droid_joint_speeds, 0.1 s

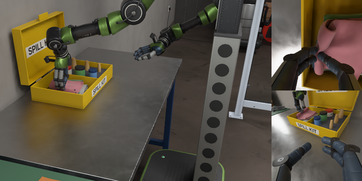R joints -13 -31 91 86 -62 -11, 313 -9 134, 73 58 -37, 62 -78 0, 23, tips 0 -20 146, 12 19 147, -12 20 147. L joints 19 26 49 29 -86 66, 572 354 80, 0 16 -99, 0 -99 -16, 0, tips 0 10 146, 12 -6 148, -12 -6 147. Torso joints 838. Base. Camera -96 1570 713, 23 -87 -43, -96 -27 4

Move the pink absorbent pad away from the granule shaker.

[0.00, 0.00, 0.00, 0.00, 0.00, 0.00, 0.82, 0.000, 0.000, 0.000, 0.000, 0.000, 0.000, 0.000, 0.000, 0.000, 0.00, 0.00, 0.00, 0.00, 0.00, 0.00, 1.00, 0.000, 0.105, 0.020, 0.000, -0.105, 0.015, 0.000, -0.090, 0.015, 0.000, 0.000, 0.000, 0.00]
